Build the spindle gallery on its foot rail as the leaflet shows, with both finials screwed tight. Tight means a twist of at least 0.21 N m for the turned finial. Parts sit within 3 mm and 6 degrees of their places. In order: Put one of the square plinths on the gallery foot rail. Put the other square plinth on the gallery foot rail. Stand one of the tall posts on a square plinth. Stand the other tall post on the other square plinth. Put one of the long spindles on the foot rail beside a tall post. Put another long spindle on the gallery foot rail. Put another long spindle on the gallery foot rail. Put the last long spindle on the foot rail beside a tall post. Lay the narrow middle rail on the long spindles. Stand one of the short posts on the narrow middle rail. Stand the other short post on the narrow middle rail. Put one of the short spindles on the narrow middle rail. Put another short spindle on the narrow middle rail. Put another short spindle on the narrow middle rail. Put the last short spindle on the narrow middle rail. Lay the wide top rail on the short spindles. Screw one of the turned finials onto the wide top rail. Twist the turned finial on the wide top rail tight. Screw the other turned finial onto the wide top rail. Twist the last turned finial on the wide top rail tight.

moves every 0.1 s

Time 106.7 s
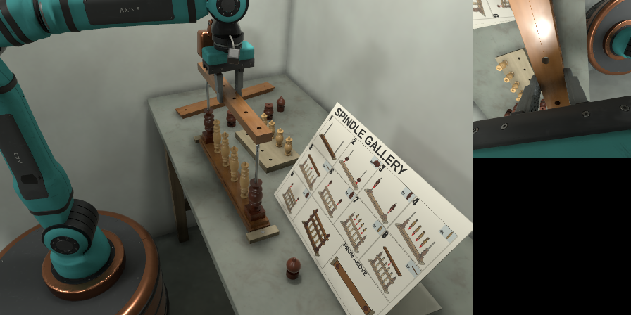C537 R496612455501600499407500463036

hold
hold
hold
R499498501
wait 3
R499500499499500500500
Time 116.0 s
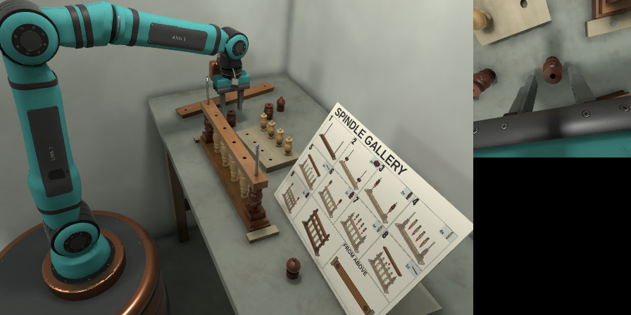C537 R497665528500600500407500464049

R499527499
R499523499
R499515499
hold
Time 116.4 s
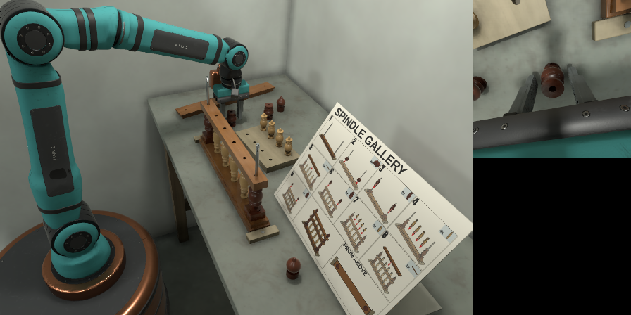C537 R497673528500600500407500464049

hold
hold
R499499500500500500460
R499499500500500500460
R499499499500500500460
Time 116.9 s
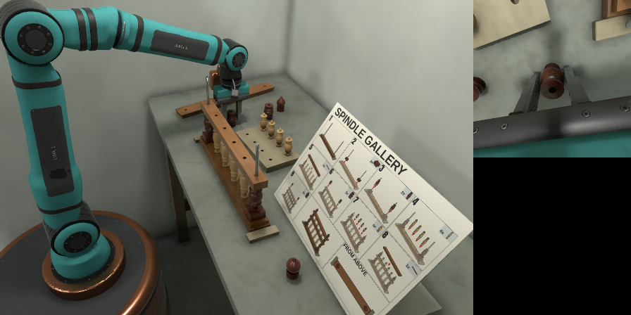C537 R497673528500600500407500464030

R499498499500500500470
hold
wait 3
R500487499
R500472499
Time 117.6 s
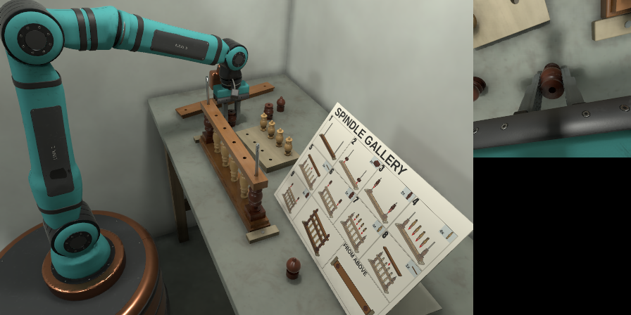C537 R497672528500600499407500464030

R499452499
R498436498
R498424497
R497418495
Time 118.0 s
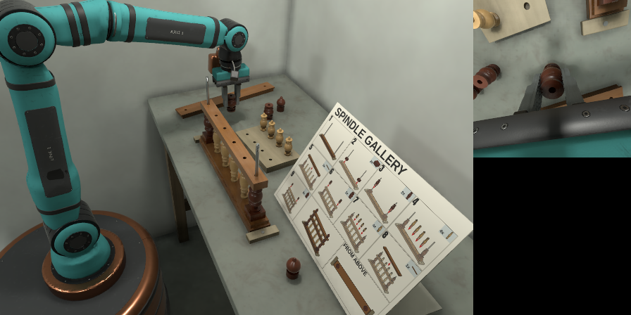C537 R497655528500600500407500464030

R496416493
R495415490
R493416485
R490418480
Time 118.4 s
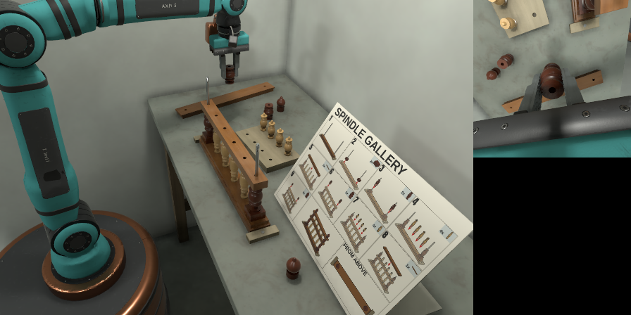C537 R495628526500600500407500464030

R485425471
R479436462
R474456451
R470473443
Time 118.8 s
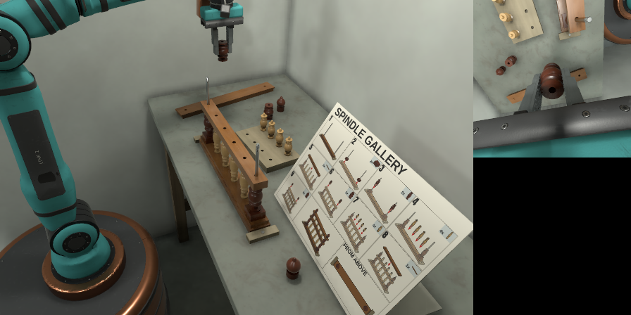C537 R490606515500600500407500463030

R471488444
R474497450
R482507465
R489514479
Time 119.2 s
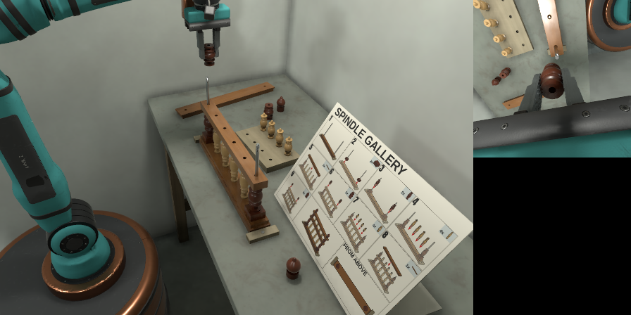C537 R481604498500600500407500464030

R494514490
hold
hold
hold
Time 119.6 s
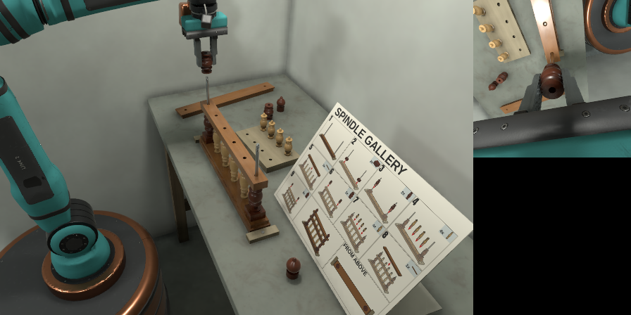C537 R480608496500600500407500464030

hold
hold
R499501499
R499504499
R500506499
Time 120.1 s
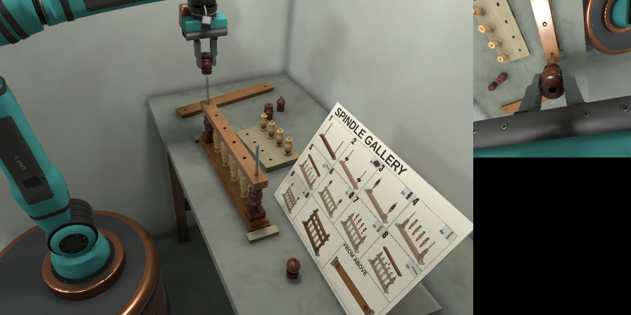C537 R480609496500600499407500464030

R500506499
R499506499
R499506499
R499506500
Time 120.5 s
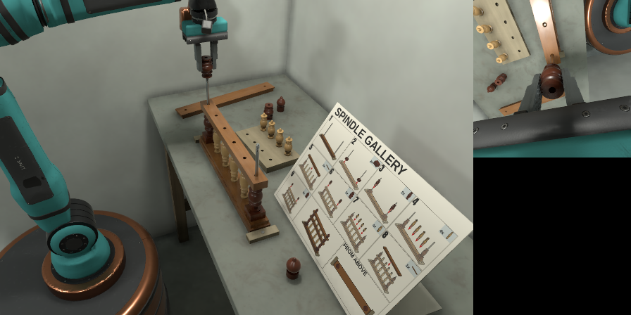C537 R480611496500600500407500464030

R499507500
R499507500
R499507499
R499507499
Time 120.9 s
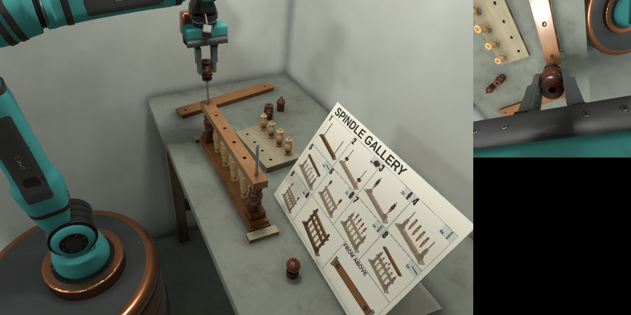C537 R480614496500600500407500464030

R499506499
R499506499
R499505499
R499504499
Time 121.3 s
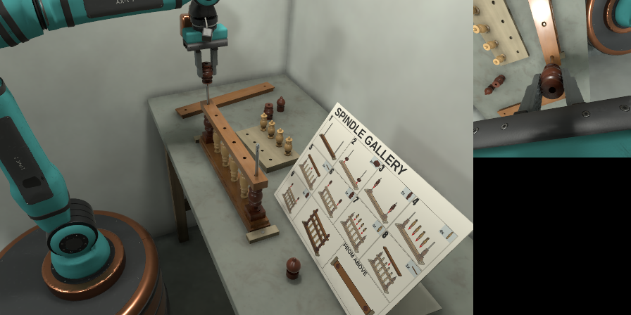C537 R480616496500600500407500464030

hold
hold
hold
hold
R499510499
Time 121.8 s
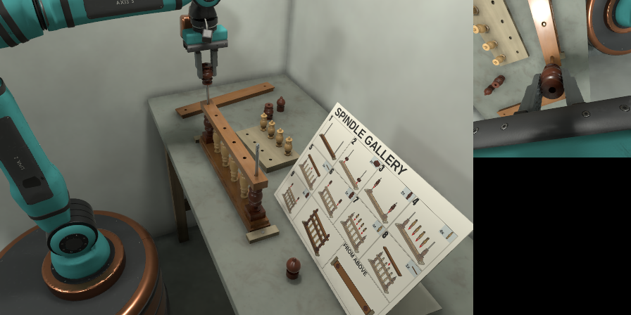C537 R480616496500600500407500464030

R499521499
R499534499
R499540499
R499538499
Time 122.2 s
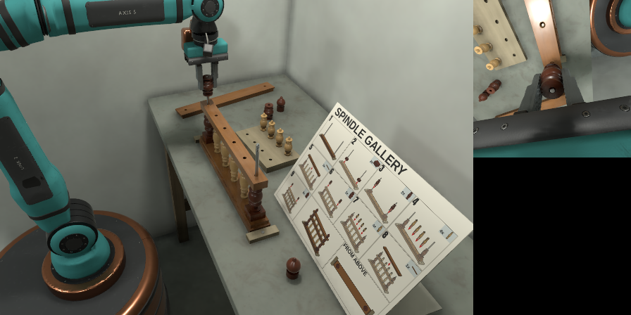C537 R480627496500600499407499464030

R499530498
R499518498
hold
hold
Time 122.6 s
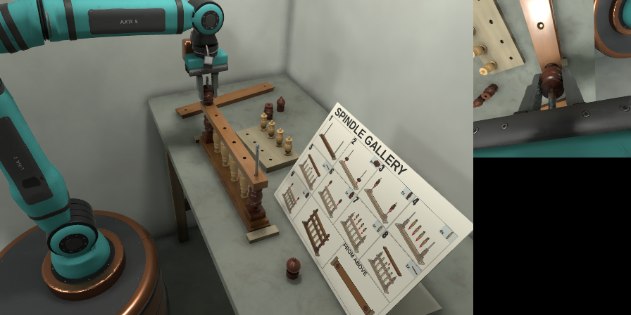C537 R480633496500600500407500464030

hold
hold
R499499499
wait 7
R499499499500500500518
hold
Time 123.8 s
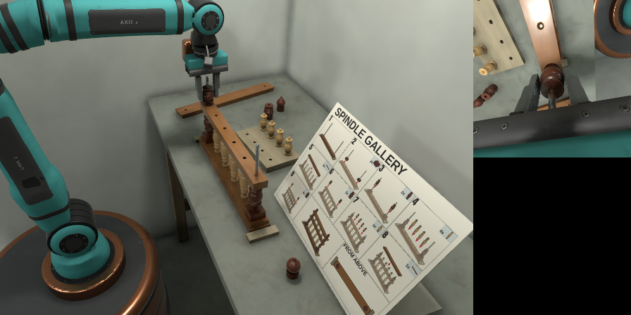C537 R480634496500600500407500464047

hold
hold
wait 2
R499487500
R500473499
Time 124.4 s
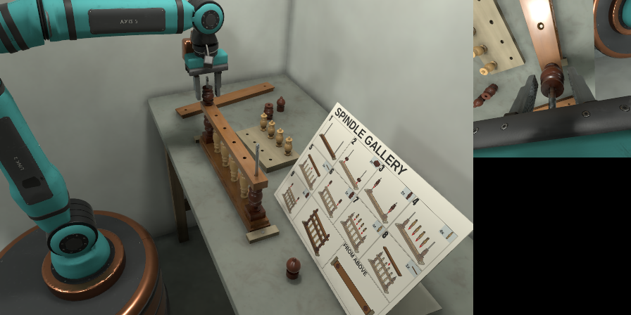C537 R480632496500600500407500464048

R500454500
R500442502500501500500
R501442506500503500500
R503451512500505500500
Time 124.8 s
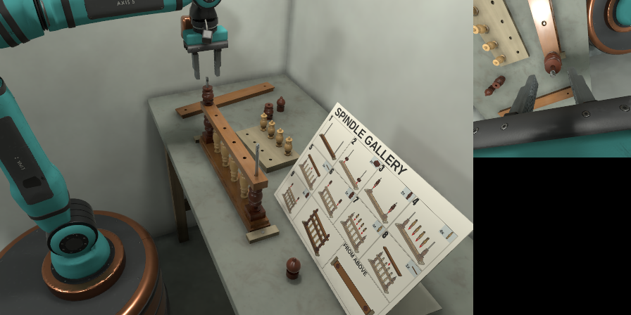C537 R481615497500600500406500465048

R507474519500507500500
R514496527500508500500
R527513536500509500500
R541520544500509500500
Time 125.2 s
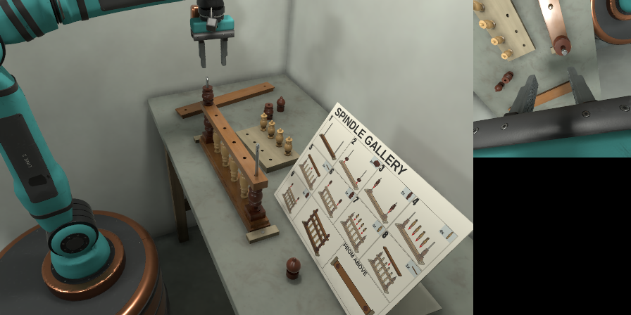C537 R486613506500600499404500474048

R553520548500508500500
R560519550501507500500
R563519549501506499500
R564521548501506499500
